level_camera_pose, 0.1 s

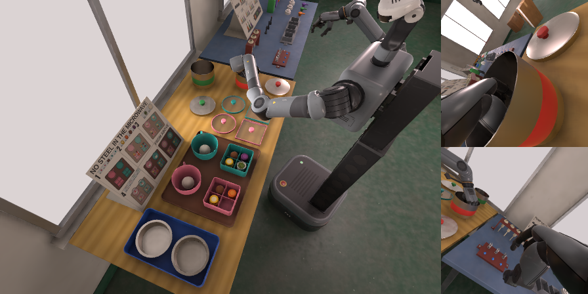R 566 791 1340, -22 97 10, -89 -25 37, 26, tips 17 17 123, 26 76 125, 6 43 74, -13 41 66. L 126 993 1168, -19 96 19, -68 1 -73, 31, tips 17 -14 124, 26 -78 125, 6 -44 74, -13 -40 67. Base. Camera 1026, -1 83 56, 100 1 0
R641698585478597510411475537026t500500500i500500500m500500500r500500500 L532748542481596519432501427031t500500500i500500500m500500500r500500500 B500500500

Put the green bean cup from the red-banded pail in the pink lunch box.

R642698585477597510411475537026 L532748542481596519432500427031m500500499r500500499
